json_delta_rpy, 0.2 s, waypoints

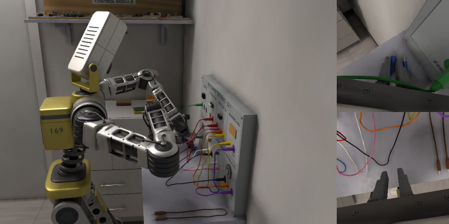R 324 -160 133, 21 -2 -98, -12 -99 0, 20. L 538 191 16, 46 34 -82, 60 -80 0, 11. Base. Camera 90 -1164 685, 22 92 -32, 97 -23 1

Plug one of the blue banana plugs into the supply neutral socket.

{"right": {"position": {"x": 0.1, "y": 0.0, "z": 0.1}}, "left": {"position": {"x": -13.8, "y": -11.1, "z": 20.0}, "rotation": {"roll": -0.1, "pitch": 0.1, "yaw": 0.0}, "grip": 0.00}, "base": {"forward": -0.1, "left": 0.0, "turn_left": 0.0}}
